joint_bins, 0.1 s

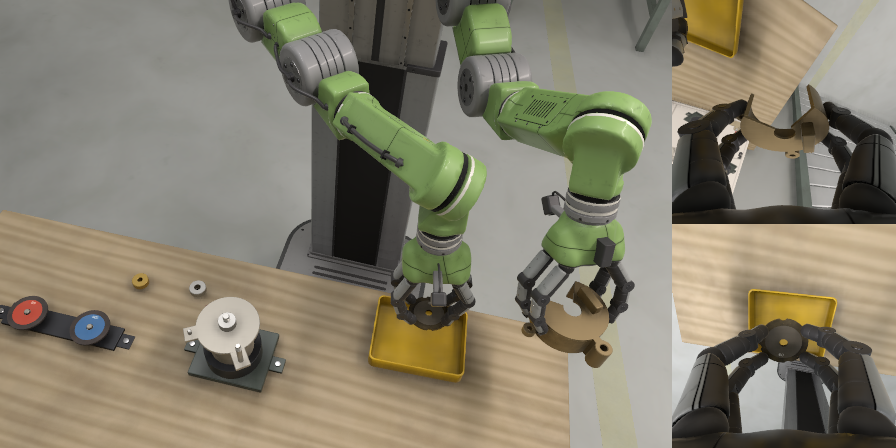R joints -45 17 56 30 140 118 -95, 475 201 112, 9 9 -99, 18 -98 -7, 35, tips 19 -24 146, 18 27 147, -18 27 146, -18 -28 147. L joints 24 -30 85 70 134 128 46, 483 377 197, 34 15 -93, -43 90 -1, 80, tips 18 49 146, 18 -47 147, -18 -47 146, -18 49 147. Torso joints 775. Base. Camera 941 148 859, -61 -13 -78, -25 97 3

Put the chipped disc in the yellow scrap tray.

128 128 126 129 130 125 129 41 128 128 128 128 128 128 128 128 128 128 128 128 128 128 128 128 128 128 128 132 128 128 128 128 128 128 128 128 128 128 128 128 128 128 128 128
